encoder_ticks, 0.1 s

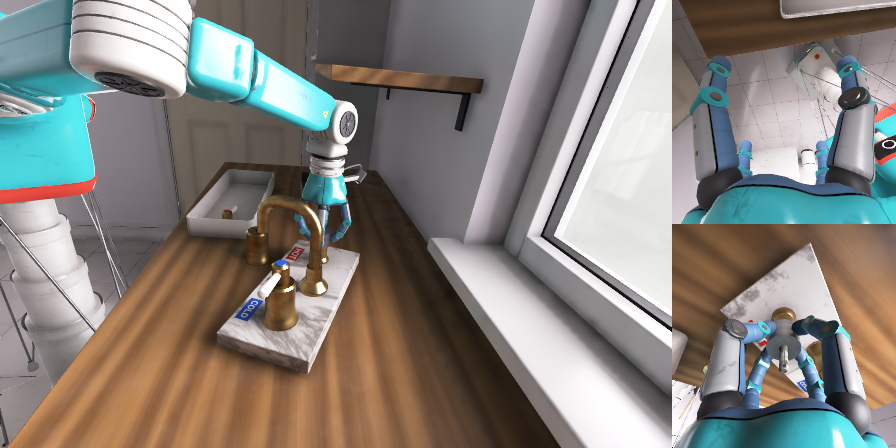R joints 69 95 -83 92 102 -71 146, 415 -554 83, 0 0 -100, -72 -70 0, 29, tips 0 -21 122, 21 0 122, 0 21 122, -22 0 122. L joints 108 42 -70 95 -68 98 -11, 414 74 298, 0 0 -100, 0 -100 0, 126, tips 0 73 123, 73 0 123, 0 -73 123, -73 0 123. Torso joints 403. Base. Camera 46 -966 379, 63 64 -44, 74 -67 9
2828,3128,1108,3095,3207,1242,3710,29,0,-21,122,21,0,122,0,21,122,-22,0,122,3279,2528,1252,3132,1278,3160,1918,126,0,73,123,73,0,123,0,-73,123,-73,0,123,403,0,0,2048

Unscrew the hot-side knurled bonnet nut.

2814,3132,1133,3102,3197,1235,3406,14,0,3,107,-13,0,97,0,-14,96,14,0,96,3279,2530,1253,3135,1278,3159,1920,126,0,73,123,73,0,123,0,-73,123,-73,0,123,404,0,0,2048
